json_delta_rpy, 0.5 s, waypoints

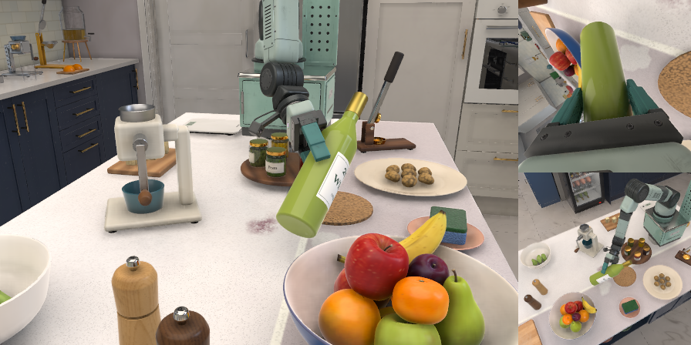R 570 189 142, 63 49 -60, -63 -13 -77, 77. Camera 1406 313 434, -90 -26 -34, -28 96 -1

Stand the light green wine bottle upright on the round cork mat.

{"arm": {"position": {"x": -60.9, "y": 16.3, "z": 25.6}, "rotation": {"roll": 17.6, "pitch": 22.2, "yaw": -11.7}, "grip": 0.71}}
